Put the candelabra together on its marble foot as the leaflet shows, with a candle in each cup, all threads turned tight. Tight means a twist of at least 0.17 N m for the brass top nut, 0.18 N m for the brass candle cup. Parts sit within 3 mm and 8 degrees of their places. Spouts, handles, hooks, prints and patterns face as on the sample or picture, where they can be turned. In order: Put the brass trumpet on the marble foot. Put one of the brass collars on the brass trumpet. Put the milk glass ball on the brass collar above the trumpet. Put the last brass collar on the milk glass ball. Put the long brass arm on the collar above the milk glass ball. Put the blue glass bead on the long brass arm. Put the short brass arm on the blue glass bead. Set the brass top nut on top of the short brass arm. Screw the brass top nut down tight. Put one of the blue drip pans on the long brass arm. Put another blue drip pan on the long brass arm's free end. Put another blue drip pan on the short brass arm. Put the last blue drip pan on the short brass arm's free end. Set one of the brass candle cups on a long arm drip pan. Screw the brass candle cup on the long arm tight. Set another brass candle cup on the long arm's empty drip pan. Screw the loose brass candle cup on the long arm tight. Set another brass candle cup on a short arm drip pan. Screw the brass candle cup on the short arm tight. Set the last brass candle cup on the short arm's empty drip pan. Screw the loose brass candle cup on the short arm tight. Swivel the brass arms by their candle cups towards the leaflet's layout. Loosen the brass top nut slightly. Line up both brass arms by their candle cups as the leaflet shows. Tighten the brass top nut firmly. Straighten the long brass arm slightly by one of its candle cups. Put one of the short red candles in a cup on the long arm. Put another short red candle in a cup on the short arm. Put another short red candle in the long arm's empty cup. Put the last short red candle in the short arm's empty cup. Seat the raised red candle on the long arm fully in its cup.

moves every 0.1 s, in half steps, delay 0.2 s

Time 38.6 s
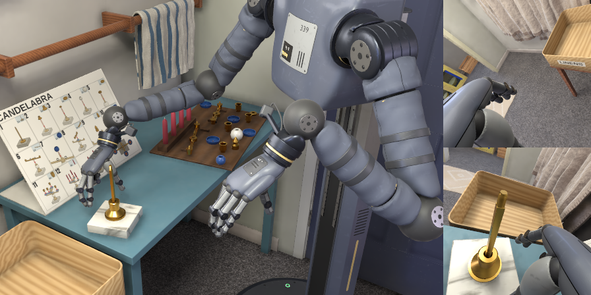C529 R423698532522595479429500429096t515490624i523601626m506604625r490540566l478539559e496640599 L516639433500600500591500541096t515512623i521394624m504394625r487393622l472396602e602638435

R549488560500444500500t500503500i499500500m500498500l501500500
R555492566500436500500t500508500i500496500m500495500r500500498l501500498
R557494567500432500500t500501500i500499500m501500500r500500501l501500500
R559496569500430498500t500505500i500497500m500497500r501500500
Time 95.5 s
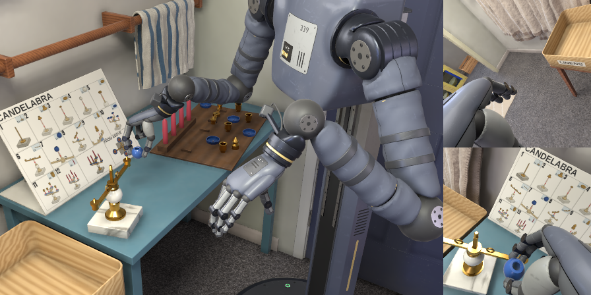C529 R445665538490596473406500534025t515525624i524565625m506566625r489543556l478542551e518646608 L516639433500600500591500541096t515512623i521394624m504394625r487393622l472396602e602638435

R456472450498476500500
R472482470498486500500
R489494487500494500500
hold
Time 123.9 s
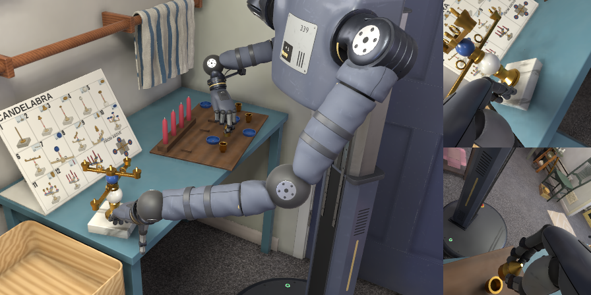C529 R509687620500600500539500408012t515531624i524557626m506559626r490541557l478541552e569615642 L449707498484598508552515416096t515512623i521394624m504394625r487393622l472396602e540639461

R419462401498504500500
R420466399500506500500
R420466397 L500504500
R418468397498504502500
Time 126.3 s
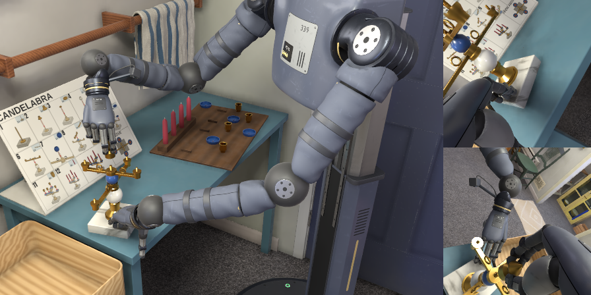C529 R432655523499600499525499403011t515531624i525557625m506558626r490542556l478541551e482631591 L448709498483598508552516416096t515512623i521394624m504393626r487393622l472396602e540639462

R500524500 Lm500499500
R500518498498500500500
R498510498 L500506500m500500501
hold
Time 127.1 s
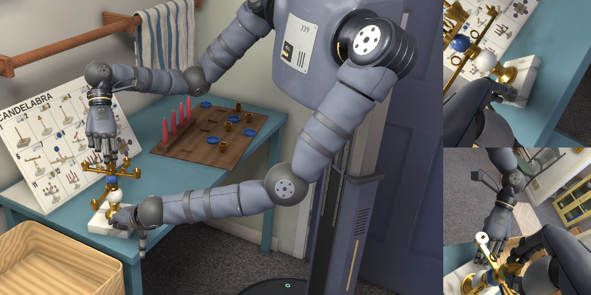C529 R432662523498600494525495403011t515531624i525557625m506558626r490542556l478541551e485634592 L448709497483598509552517416096t515512623i521394624m504393625r487393622l472396602e540639462

R500510500500524500500 Lm499500500
R500504500500548500500 Lm499501500
R502502500500572500500e558538509
R500502500500588498500 Li500501500m499501501
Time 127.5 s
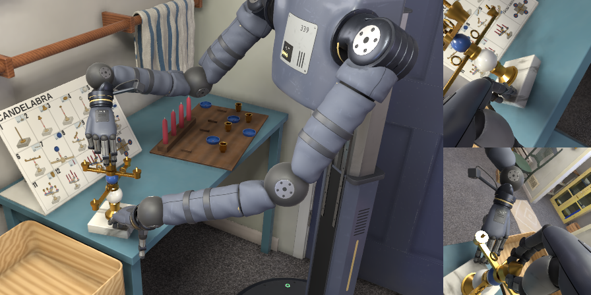C529 R432663523497600494517495402012t514531624i523557625m506559626r490543556l478541551e487635593 L448709497482598509552517416096t515512623i521394624m504393625r487393622l472396602e540639462

R500502500500594498500e573542484
R500502500500596500500
R502504500500598500500e559530461
R502504500500598500500e532516474
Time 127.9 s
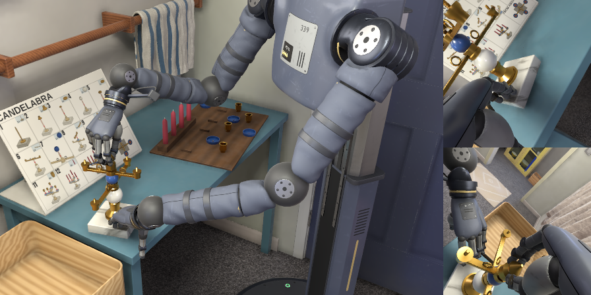C529 R432663523495600497458495409012t514531624i523557625m506559626r490543556l478541551e500643592 L448709498483598509552517416096t515512623i521394624m504393625r487393622l472396602e540639462

R502504500502596498500e503504484 L500506500m499501501
R502502500500592498500e479492486 Li500499500
R500502500500580500500e473490480 Lm500501501
R500502500500562500500e474490478
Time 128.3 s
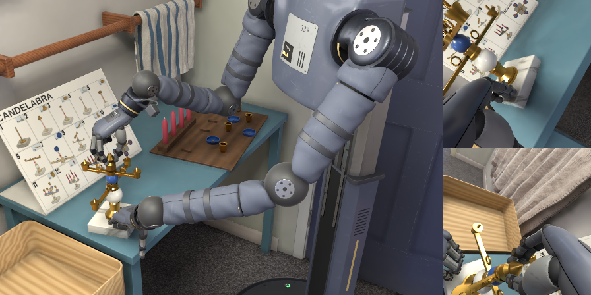C529 R432663523494600501408495461012t514532624i523557625m506559626r490543556l478541551e507647586 L448709498482598509552517416096t515512623i521395624m504393625r487393622l472396602e540639462

R500502500500536500500 Li500501500
R500502500e492496495
Lm499502500
hold
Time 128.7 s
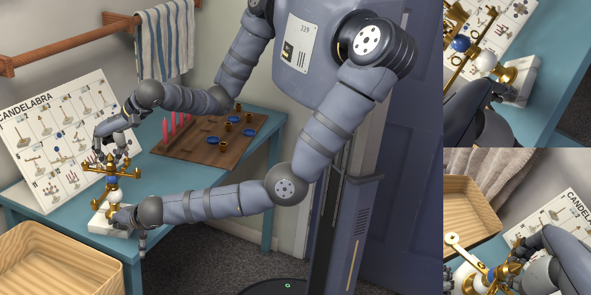C529 R432663523495600503400495504012t514532624i523558625m506559626r490543556l478541551e503645582 L448709498482598509552517416096t515512623i521393624m504393626r487393622l472396602e540639462

Rt503510497i499494498m500493497
Rt501503499i500498499m500497499
R500502500500494500500t500499500i500501500m500501500
R500502500500470500500t500498500i500502500m500502500
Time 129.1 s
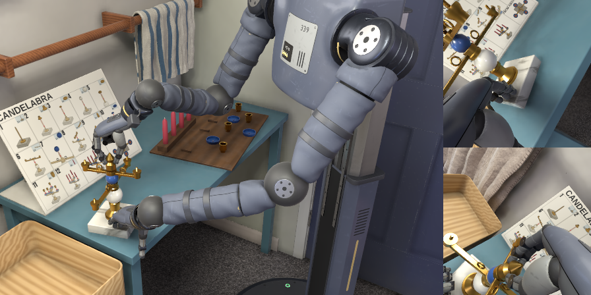C529 R432663523495600503400495506012t515532624i524558626m506559626r490543556l478541551e502645582 L448709498482598509552517416096t515512623i521394624m504393625r487393622l472396602e540639462

R500502500500444500500t500497500i499503500m500504500
R498500502500420500500t500495500i499504500m500504500 Lm500502501
R498500500500402500500t500495500i500507499m500506499r500498504l500500503
R498500500500394500500t500497500i500507499m500504499r500499504l500499503
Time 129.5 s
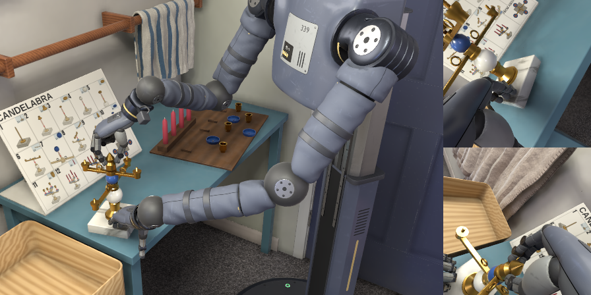C529 R432663523494600502403495476018t515529624i523561626m506562626r490543556l478541551e501644589 L448709498483598509552517416096t515512623i521394624m504393625r487393622l472396602e540639462

R498500500498394500500t500501500i501503500r500498507l501498506
R498498500498396498500l500499503 Lm500502501
R498498500498398498500r500500504l500500503
R496498500498398500500i500499500r500500502l500500502e445460486
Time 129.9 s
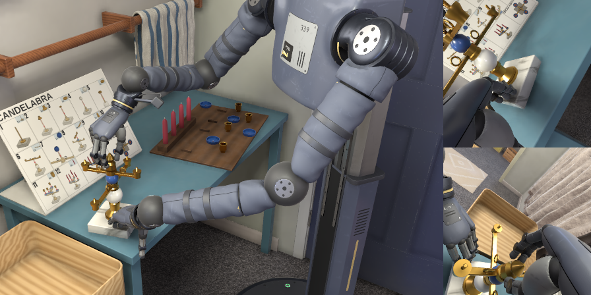C529 R432664523495600498449496414026t515526624i524568625m506567625r490541562l478540556e492634608 L448709498482598509552517416096t515512623i521394624m504394625r487393622l472396602e540639462

R496498502498394500500r500500502
R498498500498392500500r500500502
R498498498498394500500l501500501
R498500498500394498500r500500501
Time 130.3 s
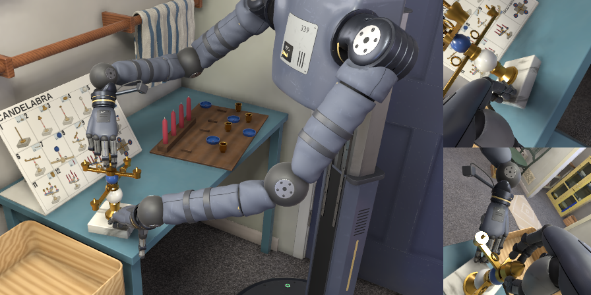C529 R432663523497600495515496401025t515527624i524567625m506567625r490540565l478540558e479624606 L448709498482598509552517416096t515512623i521394624m504394625r487393622l472396602e540639462

R498500498502394500500
R498498498500410500500l500499501
R498498500502430500500
R498500502502458500500t501500500
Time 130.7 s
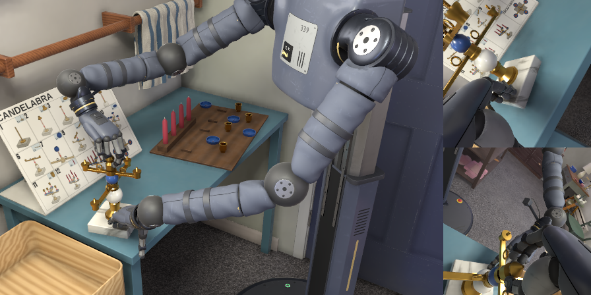C529 R432663523502600494586495450025t515527624i524567625m506567625r490540566l479540559e468615587 L448709498482598509552517416096t515512623i521394624m504394625r487393622l472396602e540639462

hold
hold
hold
hold
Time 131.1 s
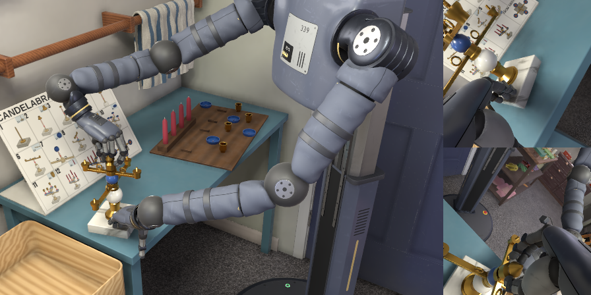C529 R432663523504600495596495473025t515527624i524567625m506567625r490540566l478539560e464611577 L448709498482598509552517416096t515512623i521394624m504393625r487393622l472396602e540639462

hold
R498502498
hold
Rt499500500
hold
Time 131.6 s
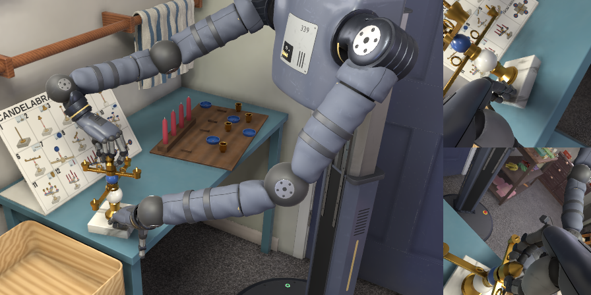C529 R432663523504600496596495473025t516527624i524567625m506567625r490540566l478539560e464611577 L448709498482598509552517416096t515512623i521394624m504394625r487393622l472396602e540639462

hold
R500500500506498504500t500504500i500495500m501495500
R500500500509496509500 Lm499502501
Rt500504500i500495500m500495500
R498500500502498502500t500499500i500495500m500495500
R498500500500500500500i500495500m500495500
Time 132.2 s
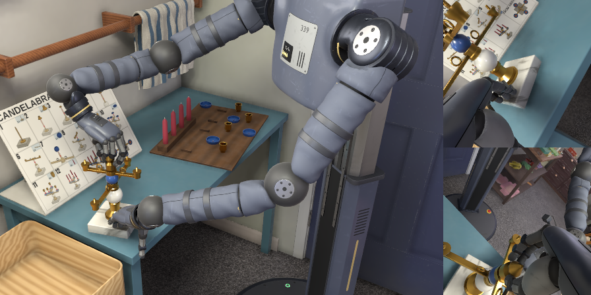C529 R432663523501600499597499474019t515529624i524563625m507564625r490540566l478539560e464610577 L448709498482598509552517416096t515512623i521394624m504394625r487393622l472396602e540639462

R498500500500506500500i500495500m500498500
R498502500500528500500i500494500m500500499
R498502500500554500500t501505499i499497499m499497498r500500499 Lm500502501
R498502502500580500500t501511498i498496498m499494498r500500497l501501498
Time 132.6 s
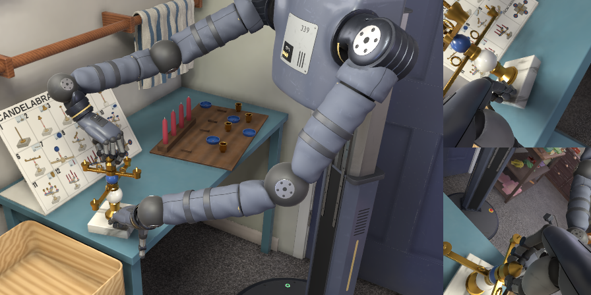C529 R432663523500600500597500474016t515528624i524559626m507560626r490540566l478539560e464610577 L448709498482598509552517416096t515512623i521394624m504394625r487393622l472396602e540639462

R496502500500600500500t501515496i498494497m499492497
R496502500498606500500t501512497i499494497r500500497l501501497
R498502502498606500500t501512496i499493497r500500497
R498502502500608500500m500491496r500500497l500500498
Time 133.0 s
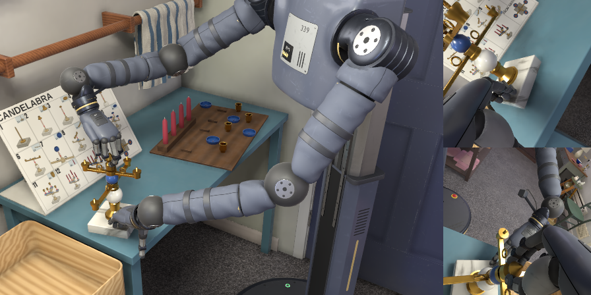C529 R432663523500600501566501425013t515531624i524557625m506560625r490540564l479539558e470618591 L448709498482598509552517416096t515512623i521394624m504394626r487393622l472396602e540639462

R498502500500608500500i498494498r500500497l500500498
R498502500500604500500r500500497l500500498
R498502502500602500500
R500502500500604500500t501512497r500501497l500501498
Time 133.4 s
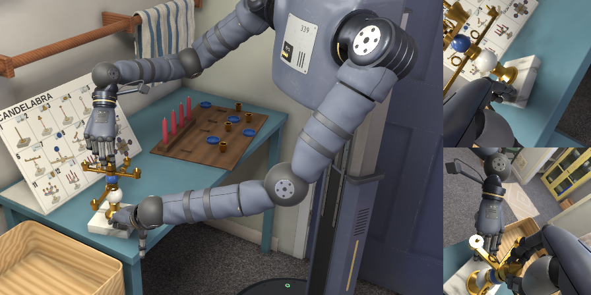C529 R432663523500600500501500400012t515531624i524556625m506560626r490540561l479540556e481625607 L448709498482598509552517416096t515512623i521394624m504393626r487393622l472396602e540639462

R500502500502606500500 Lm500502500
R500502500502608498500
R498502502502608498500r500501499l500501498
R500502502502608498500
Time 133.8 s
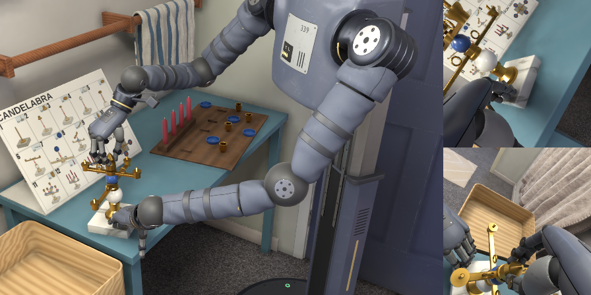C529 R432663523500600499423499436012t514531624i523556625m506560626r490541557l478541553e490634606 L448709498482598509552517416096t515512623i521394624m504393625r487393622l472396602e540639462

R500502500502606498500
R500500500502592498500i499495498r499501499
R502500500502572498500 Lm500503501
R502500500502542498500t501510497i499496498
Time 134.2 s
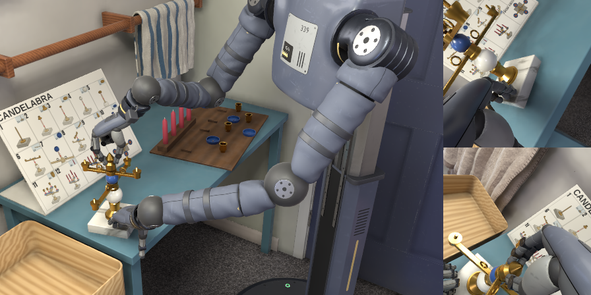C529 R431663523500600499401500512012t514531624i523556625m506560626r490542557l478542551e496642586 L448709498483598509552517416096t515512623i521394624m504393625r487393622l472396602e540639462

Rt501508498i500497499m500492496
R502500500502502500500t501509498i499496499m500491496r500501500
Rt501508498i499497499m500492496
Rt500509498i499496499m500491496
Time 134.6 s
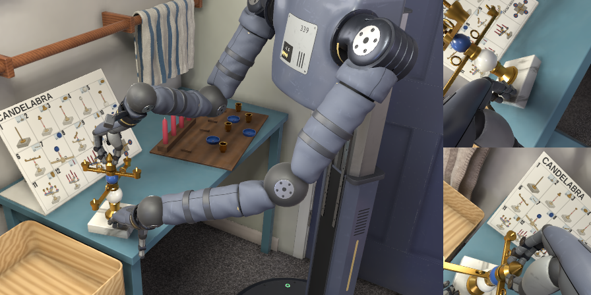C529 R431663523500600499411500545013t514531624i524557625m506560626r490543556l478542551e497643575 L448709498482598509552517416096t515512623i521394624m504393625r487393622l472396602e540639462

Rt500508498m500493497
R500500498500498498500t500503500i500499500m500497499
R500500498500494498500t500499500i500501500m500501500
R500502500500474498500t500498500i500502500m500502500
R500502500500448500500t500497500i500503500m500503500 Lm499503502
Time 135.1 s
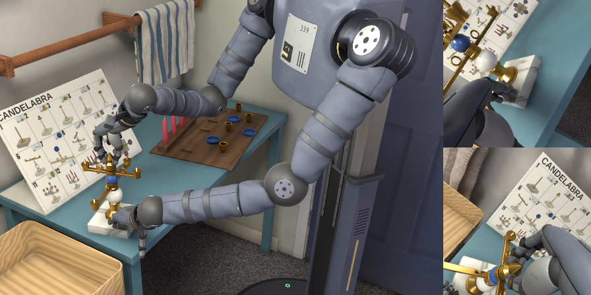C529 R431663523499600500411499545013t515531624i524557625m506560626r490543556l478542551e497643575 L448709498482598509552517416096t515512623i521394624m504393625r487393622l472396602e540639462

R500502500498422500500t500495500i500504500m500504500e491494586
R500502500498402500500t500498500i500504500m500504500
R498500502500394500500
R498500502500394500500i500503500m500502500r500499501l500500501
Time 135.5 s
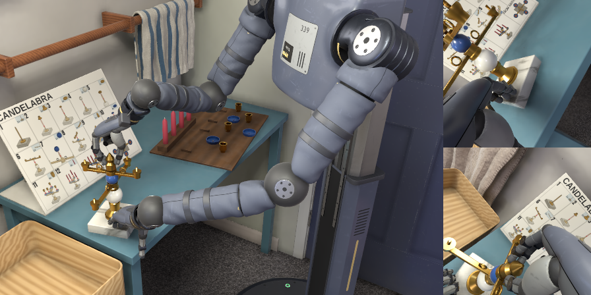C529 R432663523500600500402500519018t514528624i524560626m506563626r490543556l478542551e496642586 L448709498482598509552517416096t515512623i521394624m504393626r487393622l472396602e540639462

R498500500498394498500i500503500r500499502 Lm500503500
R498500498498394498500r500500503l500499501
R496498500498396500500r500500504l501499503
R496498502498396500500r500499504l501498506
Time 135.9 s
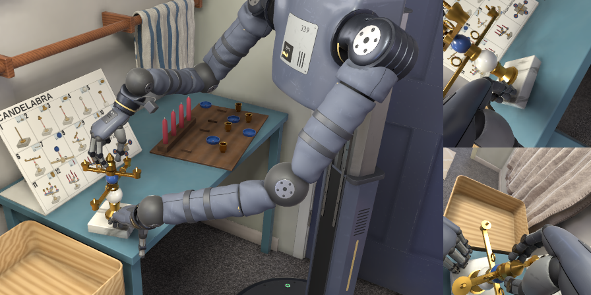C529 R432664523500600501424501435024t514527624i524565625m506567626r490542557l478542552e490634605 L448709498482598509552517416096t515512623i521394624m504394626r487393622l472396602e540639462

R498498500498396498500i500501500r500500504
R498500498498394498500r500500502l500500503 Lm500502501
R498500498498394498500r500500502l500500502
R498498500498394500500
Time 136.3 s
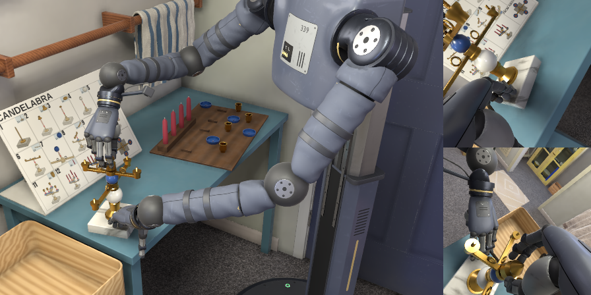C529 R432663523500600501494501400025t514527624i524566626m506567626r490542562l478540557e479623608 L448709498482598509552517416096t515512623i521394624m504394625r487393622l472396602e540639462

R498498500500392500500m500500499
R498500500500394500500r500499501l501500501
R498500500500408500500
R500500500500426500500r500499501
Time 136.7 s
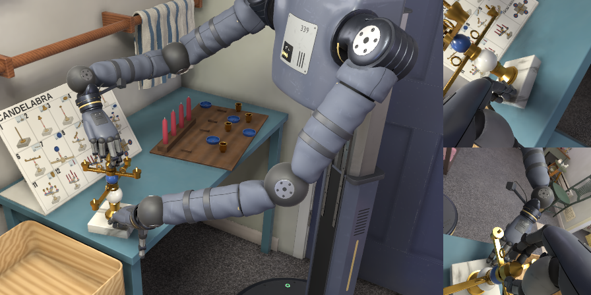C529 R432663523500600500568500427025t514527624i524567626m506567626r490542564l478539559e468616592 L448709498482598509552517416096t515512623i521394624m504394625r487393622l472396602e540639462

R500500500502456500500r500499501
R498500500502484500500
Rt501500500
Lm500503500
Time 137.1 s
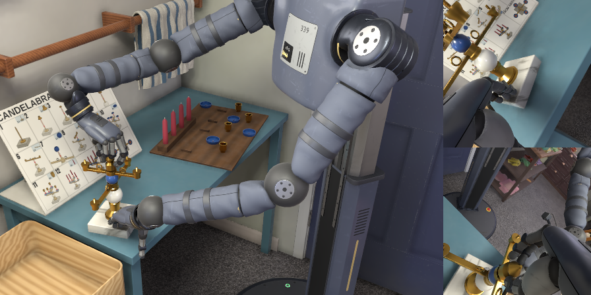C529 R432663523500600500596500473025t514527624i524567626m506567625r490541565l479539559e464610578 L448709498482598509552517416096t515512623i521394624m504393625r487393622l472396602e540639462

Rt500502500i500497500m500498500
R498502500t500505500i500494500m500496500
R498502500500498502500m500496500 Lm500503501
Rt500504500i500494500m500496500 Li500501501
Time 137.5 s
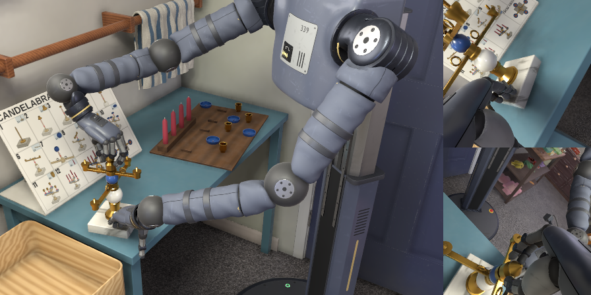C529 R432663523500600500597500474025t515527624i524567626m506567625r490540566l479540559e464609577 L448709498482598509552517416096t515512623i521394624m504393625r487393622l472396602e540639462

R500502500500498500500t500499500i500494500m500496500
Rt500499500i499499500m500496501
R498502500500502500500m500496500
R498502502500524500500t500502500i499496499m500500499 Li500499500
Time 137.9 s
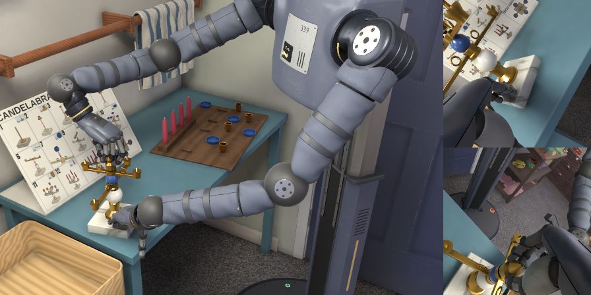C529 R432663523500600500597500476015t515530625i524560626m506561625r490540566l479540559e464609577 L448709498482598509552517416096t515512623i521394624m504393625r487393622l472396602e540639462

R498502502500550500500t500508498i499493498m500497498r500500499l500500499
R498502502500576500500t501509498r500500497l500500498
R498502500500596500500t502509498m500496499l500500497
R498502500500604500500t502509497i499494498m500495498r500500497 Lm500504502
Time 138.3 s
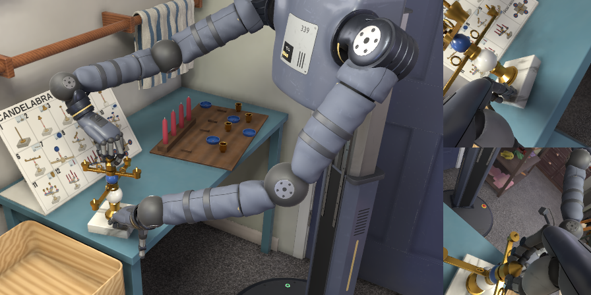C529 R432663523500600500593500464015t515530625i524559626m506560625r490540566l479540559e465612582 L448709498483598509552517416096t515512623i521394624m504393625r487393622l472396602e540639462

R498502502500608500500t502511497m499494498r500500497l501500498
R498502502500608500500t503512497i499493498l501501498
R498502502500606500500t503513497i499492498m499493497r500501497l501501498
R498502502500606502500 Li500499500
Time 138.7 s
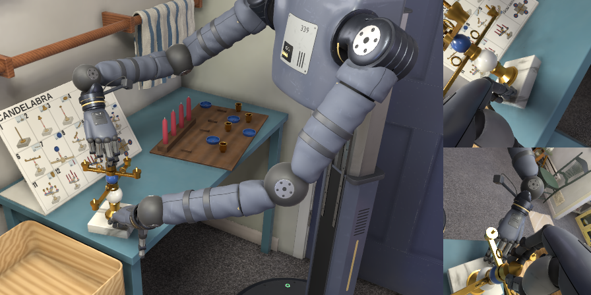C529 R432663523500600501536501407013t514531624i524558626m506561625r490540562l479540556e474620600 L448709498482598509552517416096t515512623i521395624m504394626r487393622l472396602e540639462

R500502500500604502500t503514496i498491497m500492496r500501497l500500498
R500502500500604500500 Lm500503500
R500504500500606500500r500501498l500500498
R500502500502606500500
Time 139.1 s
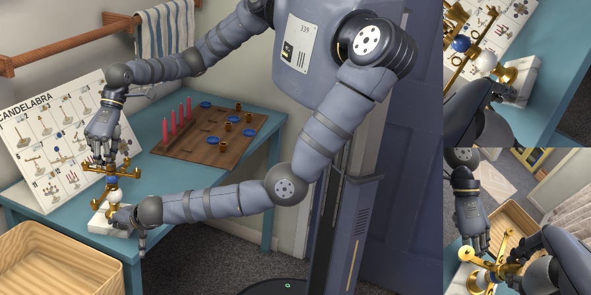C529 R432663523500600501467501406012t514532624i525557626m506561626r490541559l479541554e483626611 L448709498482598509552517416096t515512623i521395624m504394626r487393622l472396602e540639462

R500502500502608500500 L502506498
R498502500502608500500r499501499l500501499
R498502500502608500500
R500502498502596498500
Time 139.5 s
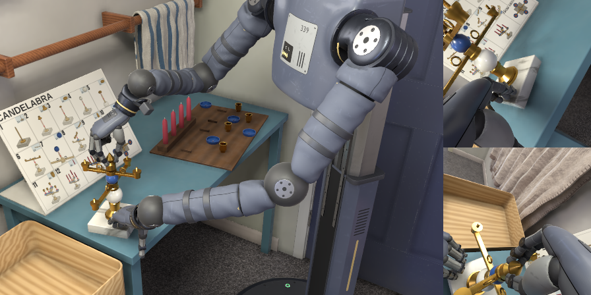C529 R431663523501600499409500458012t515532624i525557626m506560625r490542557l479541552e491637600 L448709498482598509552517416096t515512623i521394624m504394625r487393622l472396602e540639462

R500502498502578498500
R500502498502548498500
hold
R500502498502504500500
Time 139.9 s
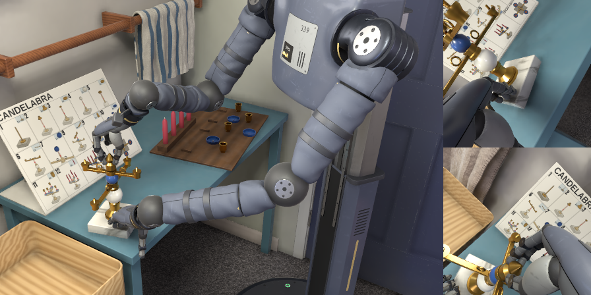C529 R431663523500600499405500531012t514531624i525556626m506560625r490542556l478542551e495642580 L448709498483598509552517416096t515512623i521394624m504393625r487393622l472396602e540639462

Rt505515495m500493497
hold
Rt504513496
R498502498500498498500t502506499i499497499m500497499
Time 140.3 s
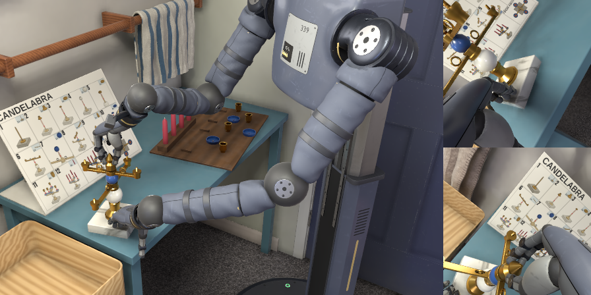C529 R431663523499600499411500545012t514532624i525556626m506560625r490542556l478542551e495642577 L448709498482598509552517416096t515512623i521394624m504394625r487393622l472396602e540639462

R498502498500496498500t499500500i500501500m500501500
R500502498500478498500t500498500i500502500m500502500
R500502500500454500500t500497500i500503500m500503500
R498502500500428500500t501496500i500504500m500504500
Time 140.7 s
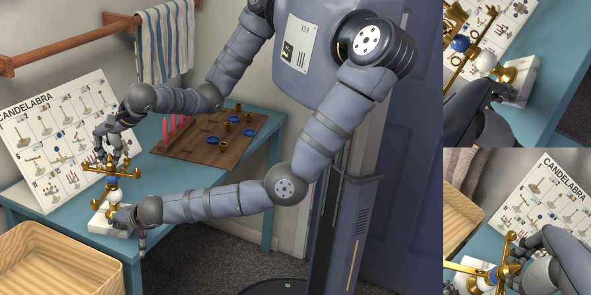C529 R431663523500600500410500543013t514531624i525557626m506560625r490542556l478542551e495642577 L448709498482598509552517416096t515512623i521394624m504394625r487393622l472396602e540639462

R498502500500406500500t500496500i500509500m500505500r500498502l500499502e487480595
R500500502500396500500t501497500i499509499m500503500r500499504l500499503
R500498502500394500500t501500500i499505500
R500498500498392500500i499500500r500499506l501498504 Lm501504502
